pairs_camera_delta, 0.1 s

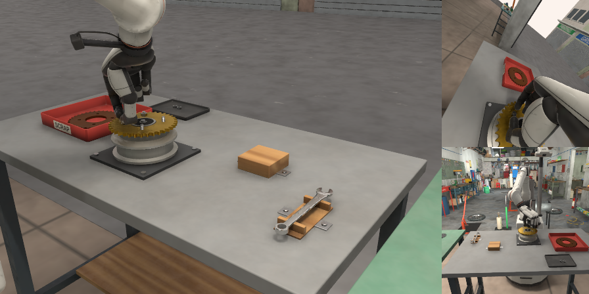R -215 -56 971, 3 92 39, -44 -34 83, 8, tips 24 46 155, 25 88 157, 9 62 105, -14 57 94, -31 56 84. Base. Camera 409, -1 -92 -39

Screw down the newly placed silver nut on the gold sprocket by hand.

position x=-2 y=+1 z=+1 rotation rx=-0.6 ry=-20.9 rz=-7.5 grip=+1 thumb thumb_x=+0 thumb_y=+0 thumb_z=+0 index index_x=+0 index_y=+0 index_z=+0 middle middle_x=+0 middle_y=+0 middle_z=+0 ring ring_x=+0 ring_y=+0 ring_z=-1 little little_x=+1 little_y=+0 little_z=+0 | base forward=+0 left=+0 turn_left=+0.0
